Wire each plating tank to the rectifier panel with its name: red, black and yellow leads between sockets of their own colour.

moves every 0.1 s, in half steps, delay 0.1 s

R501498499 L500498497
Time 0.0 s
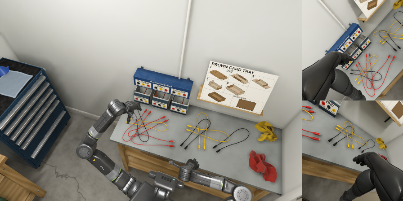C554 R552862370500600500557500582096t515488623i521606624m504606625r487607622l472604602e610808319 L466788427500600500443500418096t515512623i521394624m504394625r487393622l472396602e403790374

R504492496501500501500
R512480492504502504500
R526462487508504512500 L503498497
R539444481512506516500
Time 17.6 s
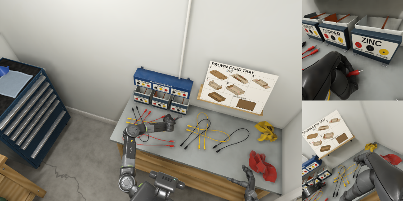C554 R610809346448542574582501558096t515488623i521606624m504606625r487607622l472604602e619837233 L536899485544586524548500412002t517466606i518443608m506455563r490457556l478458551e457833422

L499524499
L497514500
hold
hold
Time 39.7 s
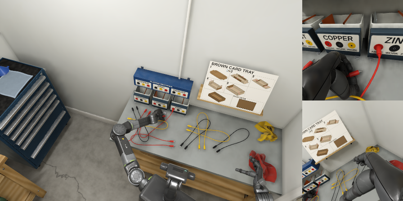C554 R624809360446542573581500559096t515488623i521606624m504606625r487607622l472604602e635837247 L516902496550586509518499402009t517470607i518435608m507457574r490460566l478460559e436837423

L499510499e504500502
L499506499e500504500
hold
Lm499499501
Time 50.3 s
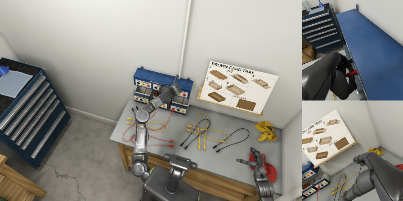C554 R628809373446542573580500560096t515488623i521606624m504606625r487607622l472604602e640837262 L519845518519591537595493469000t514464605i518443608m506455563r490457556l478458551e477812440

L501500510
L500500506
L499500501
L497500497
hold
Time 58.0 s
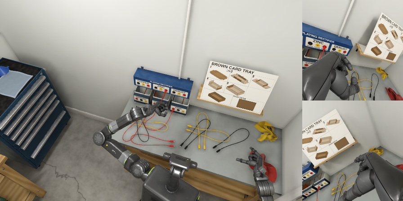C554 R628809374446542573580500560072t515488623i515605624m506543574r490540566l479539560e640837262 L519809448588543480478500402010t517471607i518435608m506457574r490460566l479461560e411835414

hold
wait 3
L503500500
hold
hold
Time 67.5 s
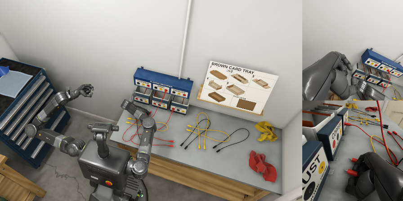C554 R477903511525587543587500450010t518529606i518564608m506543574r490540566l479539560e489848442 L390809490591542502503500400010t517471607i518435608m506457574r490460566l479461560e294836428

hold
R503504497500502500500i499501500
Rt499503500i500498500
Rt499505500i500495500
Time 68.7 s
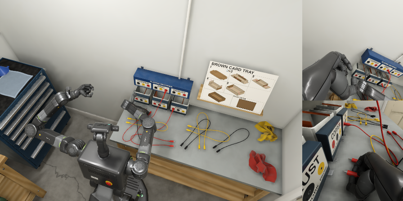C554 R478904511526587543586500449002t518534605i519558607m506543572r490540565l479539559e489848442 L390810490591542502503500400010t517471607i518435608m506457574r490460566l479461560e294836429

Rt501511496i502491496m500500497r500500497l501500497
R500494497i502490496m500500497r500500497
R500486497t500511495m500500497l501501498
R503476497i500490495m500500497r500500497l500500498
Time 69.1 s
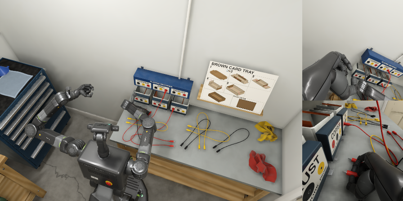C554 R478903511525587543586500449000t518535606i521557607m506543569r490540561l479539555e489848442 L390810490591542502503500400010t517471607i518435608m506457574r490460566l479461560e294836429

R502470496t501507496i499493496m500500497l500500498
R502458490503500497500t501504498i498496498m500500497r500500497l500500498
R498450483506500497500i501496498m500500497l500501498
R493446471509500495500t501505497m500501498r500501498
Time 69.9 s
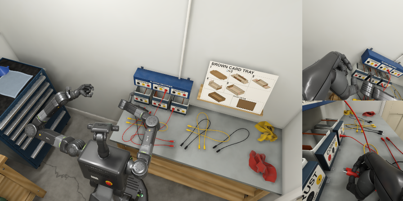C554 R476888504529582549586500450002t518534606i519557608m506544563r491541557l479541552e495839441 L390809490591542502503500400010t517471607i518435608m506457574r490460566l479461560e294836428

Rr499501499l500501499
Rr500502499
hold
hold
R499484493501500499500t501507497i501494497
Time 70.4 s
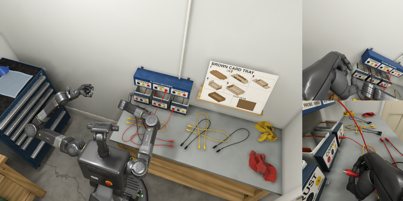C554 R476887504529581550586500449002t518534606i519557608m506545562r490543556l478542551e495836441 L390810490591542502503500400010t517471607i518435608m506457574r490460566l479461560e294835428

R495466486506498497500e499466499
R493440477512496495500t501508496i501493496e506440492
R489418470516494491500e504418486
R487394461520492490500e501398477
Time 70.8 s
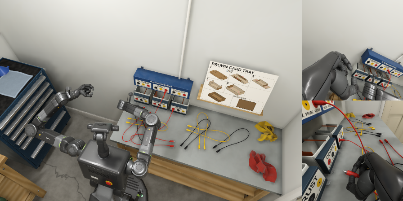C554 R475881502530579554587500451002t518534606i519557608m506545562r490543556l478542551e496830440 L390810490591542502503500400010t517471607i518435608m506457574r490460566l479461560e294836428

R484378455523490487500e492378467 Le499500499
R483370454525490489500t501509496i501492496e480360451
R481366452525490489500t501508497i501493497e464348433
R483366454525490489500t501509496i501492496e453352418
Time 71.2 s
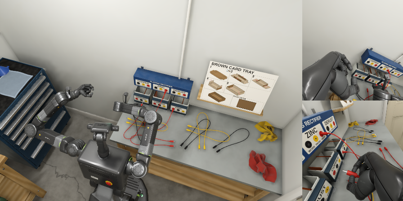C554 R472859495532567567590500456002t518535606i519557607m506545562r490543556l478542551e495807434 L390810490591542502503500400010t517471607i518435608m506457574r490460566l479461560e293836428

R483364454526490487500t501508497i501493497e455368408
R487364455528490489500t501508496e471398413
R487364458526490490500e490426423
R489364464527490492500e500442428
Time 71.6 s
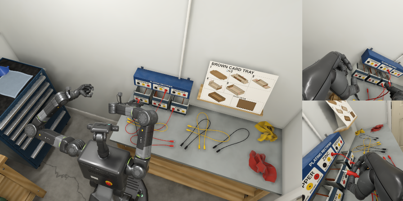C554 R468832487532551580593500463001t518535606i518557608m506545562r490543556l478542551e487782418 L390810490591542502503500400010t517471607i518435608m506457574r490460566l479461560e294836428

R489362467529490490500
R489362470529490490500t501510495i502491495
R490362471529490490500t501511494i502489494
R492364473529490493500t502513493i503488493e511472447
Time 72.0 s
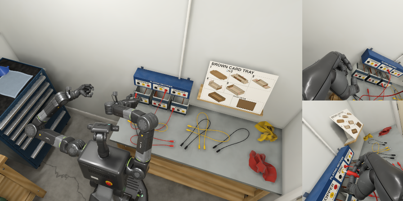C554 R466805481529534590595500469001t518535606i518557608m506545562r490543556l478542551e488771404 L390810490591542502503500400010t517471607i518435608m506457574r490460566l479461560e294836429

R494362476529488493500t502515492i503487492
R495362480530488492500t502516491i503486491
R497360481532488493500t502517490i503485490
R495364483530490495500i503485491e510492475
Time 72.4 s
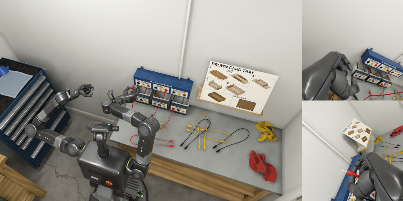C554 R463778476523514596597500477001t518535606i519557607m506545562r490543556l478542551e490766393 L390809490591542502503500400010t517471607i518435608m506457574r490460566l479461560e294836428

R497362484530490495500e512496486
R499364487530490495500e511502498
R499362487533488495500e510504505
R498362486531488496500e504506510
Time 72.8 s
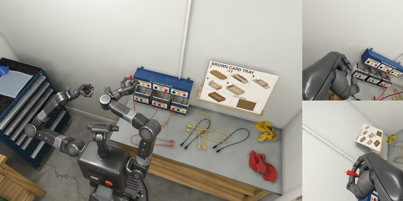C554 R462750474516494598599500484001t518535606i519557607m506545562r490543556l478542551e492765389 L390809489591542502503500400010t517471607i518435608m506457574r490460566l479461560e294835428

R496366487531490496500e498506515
R498380489527490497500e489502512
R498400491523492498500
R500424492517494498500
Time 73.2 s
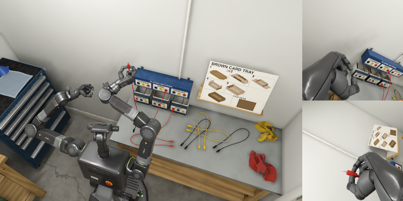C554 R461724471509475596600500491000t518535606i519557607m506545562r490543556l478542551e492766391 L390809490591542502503500400010t517471607i518435608m506457574r490460566l479461560e294836428

R500448494514496498500
R502472496
hold
hold
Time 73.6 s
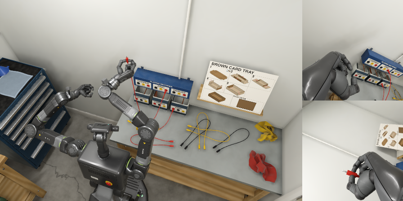C554 R460712470506466594600500494000t518535606i519557607m506545562r490543556l478542551e490765391 L390809489591542502503500400010t517471607i518435608m506457574r490460566l479461560e294836428

hold
hold
hold
R503500500
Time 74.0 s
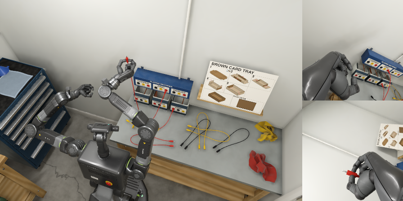C554 R460712470506466594600500494000t518535606i519557607m506545562r490543556l478542551e490765391 L390810490591542502503500400010t517471607i518435608m506457574r490460566l479461560e294836428

R503502500
hold
hold
hold
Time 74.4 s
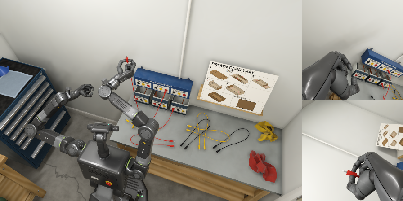C554 R460713470506466594600500494000t518535606i519557607m506545562r490543556l478542551e490765391 L390810490591542502503500400010t517471607i518435608m506457574r490460566l479461560e294836428

R514486498503492500500e518506508
R526470499506484500500e536512513
R544452501508474500500e553516509
R555438502511466501500
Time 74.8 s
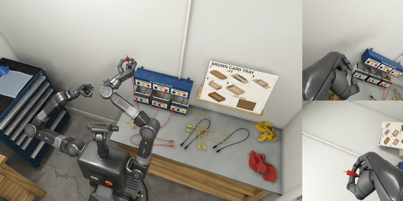C554 R462710470501464593600500499000t518535606i519557607m506545562r490543556l478542551e493766392 L390809489591542502503500400010t517471607i518435608m506457574r490460566l479461560e294835428

R559428500513462502500
R559426500514460504500
R557426500514460504500
R558430502514460504500
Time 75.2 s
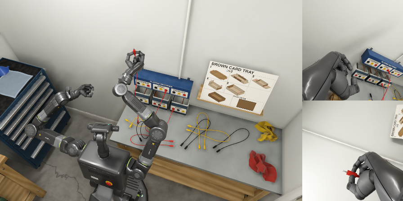C554 R471697471480457588598501522000t518535606i519557607m506545562r490543556l478542551e504770391 L390809489591542502503500400010t517471607i518435608m506457574r490460566l479461560e294835428

R548442500511468503500
R537460499507478502500
R519476497504488502500
hold
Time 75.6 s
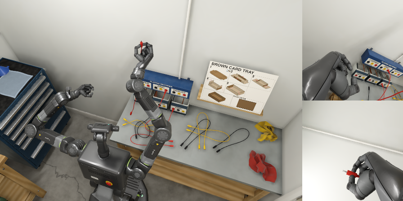C554 R480686471463451579590500543000t518535606i519557607m506545562r490543556l478542551e509772392 L390810490591542502503500400010t517471607i518435608m506457574r490460566l479461560e293836428

hold
hold
Rt503516491
hold
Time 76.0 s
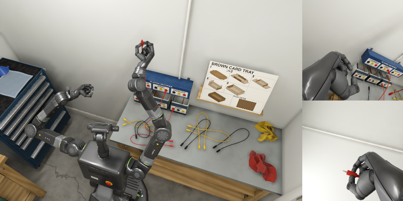C554 R480684471461450577589500545000t518535606i519557607m506545562r490543556l478542551e509772392 L390810490591542502503500400010t517471607i518435608m506457574r490460566l479461560e293836428

hold
hold
hold
hold
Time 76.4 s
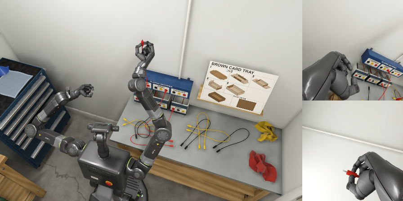C554 R480684471461450577589500545001t519535606i519556607m506545562r490543556l478542551e509772392 L390810490591542502503500400010t517471607i518435608m506457574r490460566l479461560e293836428

hold
hold
hold
hold
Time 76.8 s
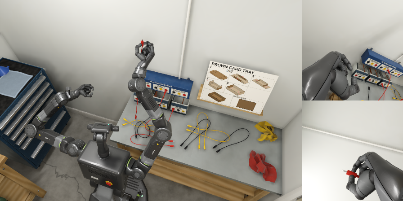C554 R480684471461450577589500545001t519535606i519556607m506545562r490543556l478542551e509772392 L390810490591542502503500400010t517471607i518435608m506457574r490460566l479461560e293836428

hold
hold
hold
hold
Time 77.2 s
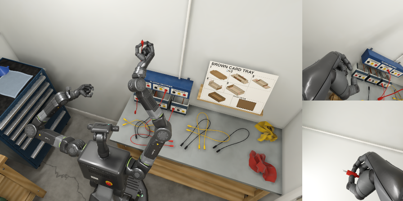C554 R480684471461450577589500545001t519535606i519556607m506545562r490543556l478542551e509772392 L390810490591542502503500400010t517471607i518435608m506457574r490460566l479461560e293836428

hold
hold
hold
hold
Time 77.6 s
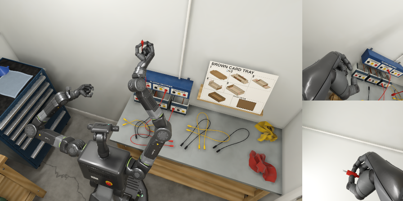C554 R480684471461450577589500545001t519535606i519556607m506545562r490543556l478542551e509772392 L390810490591542502503500400010t517471607i518435608m506457574r490460566l479461560e293836428

hold
hold
hold
hold
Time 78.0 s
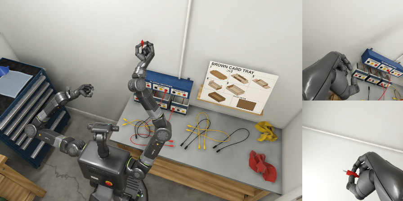C554 R480684471461450577589500545001t519535606i519556607m506545562r490543556l478542551e509772392 L390810490591542502503500400010t517471607i518435608m506457574r490460566l479461560e293836428

hold
hold
hold
hold
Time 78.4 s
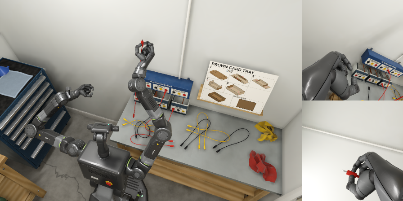C554 R480684471461450577589500545001t519535606i519556607m506545562r490543556l478542551e509772392 L390810490591542502503500400010t517471607i518435608m506457574r490460566l479461560e293836428

hold
hold
hold
hold
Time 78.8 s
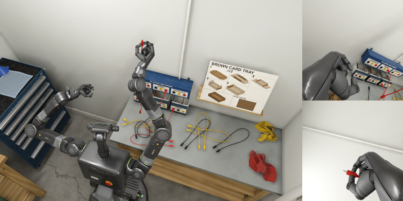C554 R480684471461450577589500545001t519535606i519556607m506545562r490543556l478542551e509772392 L390810490591542502503500400010t517471607i518435608m506457574r490460566l479461560e293836428

hold
hold
hold
hold
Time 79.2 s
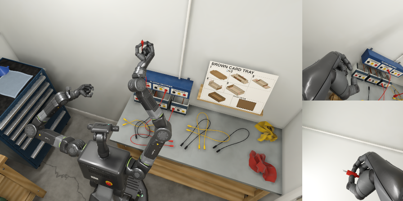C554 R480684471461450577589500545001t519535606i519556607m506545562r490543556l478542551e509772392 L390810490591542502503500400010t517471607i518435608m506457574r490460566l479461560e293836428

hold
hold
hold
hold
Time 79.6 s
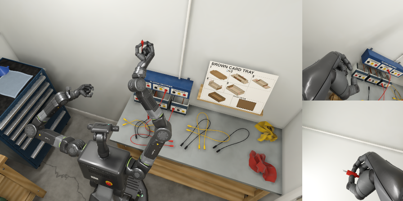C554 R480684471461450577589500545001t519535606i519556607m506545562r490543556l478542551e509772392 L390810490591542502503500400010t517471607i518435608m506457574r490460566l479461560e293836428

hold
hold
hold
hold
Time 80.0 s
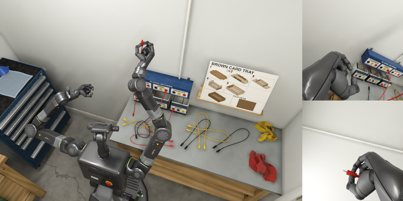C554 R480684471461450577589500545001t519535606i519556607m506545562r490543556l478542551e509772392 L390810490591542502503500400010t517471607i518435608m506457574r490460566l479461560e293836428

hold
hold
hold
hold
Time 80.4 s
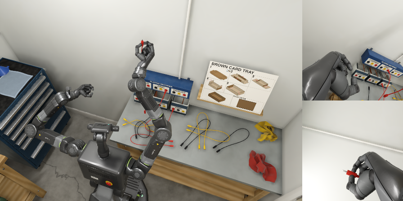C554 R480684471461450577589500545001t519535606i519556607m506545562r490543556l478542551e509772392 L390810490591542502503500400010t517471607i518435608m506457574r490460566l479461560e293836428

hold
hold
hold
hold
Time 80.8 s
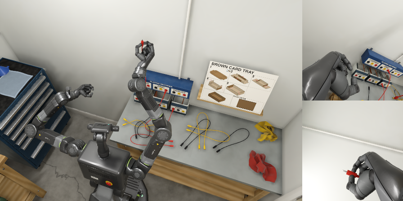C554 R480684471461450577589500545001t519535606i519556607m506545562r490543556l478542551e509772392 L390810490591542502503500400010t517471607i518435608m506457574r490460566l479461560e293836428

hold
hold
hold
hold
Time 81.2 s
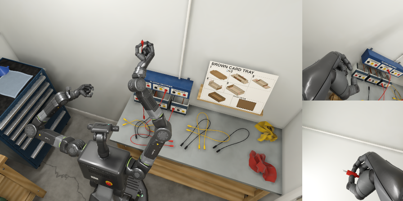C554 R480684471461450577589500545001t519535606i519556607m506545562r490543556l478542551e509772392 L390810490591542502503500400010t517471607i518435608m506457574r490460566l479461560e293836428

hold
hold
hold
hold
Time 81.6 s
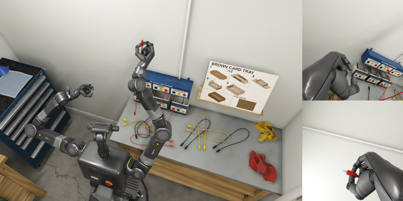C554 R480684471461450577589500545001t519535606i519556607m506545562r490543556l478542551e509772392 L390810490591542502503500400010t517471607i518435608m506457574r490460566l479461560e293836428

hold
hold
hold
hold
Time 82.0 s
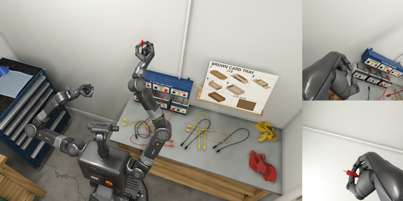C554 R480684471461450577589500545001t519535606i519556607m506545562r490543556l478542551e509772392 L390810490591542502503500400010t517471607i518435608m506457574r490460566l479461560e293836428

hold
hold
hold
hold
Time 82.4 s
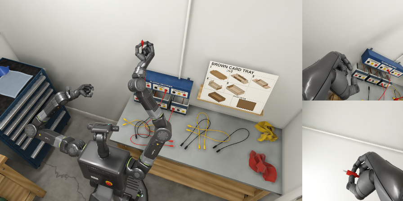C554 R480684471461450577589500545001t519535606i519556607m506545562r490543556l478542551e509772392 L390810490591542502503500400010t517471607i518435608m506457574r490460566l479461560e293836428

hold
hold
hold
hold
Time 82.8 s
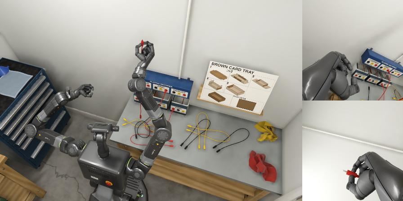C554 R480684471461450577589500545001t519535606i519556607m506545562r490543556l478542551e509772392 L390810490591542502503500400010t517471607i518435608m506457574r490460566l479461560e293836428

hold
hold
hold
hold
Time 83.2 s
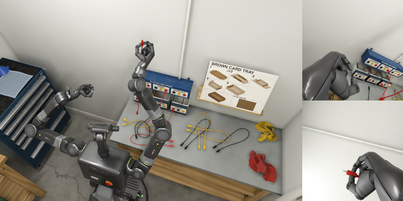C554 R480684471461450577589500545001t519535606i519556607m506545562r490543556l478542551e509772392 L390810490591542502503500400010t517471607i518435608m506457574r490460566l479461560e293836428

hold
hold
hold
hold
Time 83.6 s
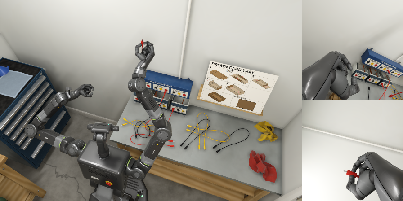C554 R480684471461450577589500545001t519535606i519556607m506545562r490543556l478542551e509772392 L390810490591542502503500400010t517471607i518435608m506457574r490460566l479461560e293836428

hold
hold
hold
hold
